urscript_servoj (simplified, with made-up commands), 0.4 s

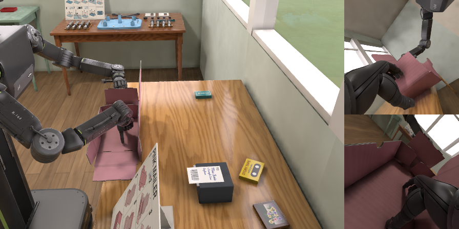R joints 46 25 -60 84 78 -66 -49, 485 -13 792, 0 1 -100, -3 100 1, 58, tips 13 -9 102, 13 86 104, 5 37 62, -9 34 55, -18 33 50. L joints 12 52 -25 84 144 -68 -101, 447 222 856, 16 -75 -65, -13 63 -76, 61, tips 12 -3 105, 18 -76 105, 4 -76 105, -10 -77 102, -23 -78 90. Torso joints 700. Base. Camera 664 -1099 1567, 3 85 -53, 100 -4 -1
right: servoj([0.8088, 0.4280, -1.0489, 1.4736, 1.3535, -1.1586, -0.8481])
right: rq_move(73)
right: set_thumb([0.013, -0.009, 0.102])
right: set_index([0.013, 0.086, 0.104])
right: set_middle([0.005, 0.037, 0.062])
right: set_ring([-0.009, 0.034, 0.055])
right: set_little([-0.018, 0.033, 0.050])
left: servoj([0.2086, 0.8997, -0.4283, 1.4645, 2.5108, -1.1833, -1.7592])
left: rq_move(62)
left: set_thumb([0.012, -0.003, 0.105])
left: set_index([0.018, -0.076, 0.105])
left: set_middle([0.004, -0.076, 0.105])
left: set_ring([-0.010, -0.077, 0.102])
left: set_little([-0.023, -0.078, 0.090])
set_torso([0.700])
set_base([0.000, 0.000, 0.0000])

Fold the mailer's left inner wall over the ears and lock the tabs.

right: servoj([0.8013, 0.4225, -1.0535, 1.4483, 1.3546, -1.1522, -0.8734])
right: rq_move(119)
right: set_thumb([0.007, -0.005, 0.103])
right: set_index([0.015, 0.076, 0.107])
right: set_little([-0.018, 0.033, 0.051])
left: servoj([0.2644, 0.8377, -0.5239, 1.5711, 2.4418, -1.0433, -1.6897])
left: set_thumb([0.013, -0.002, 0.105])
left: set_little([-0.023, -0.079, 0.090])
set_base([0.000, 0.000, 0.0001])
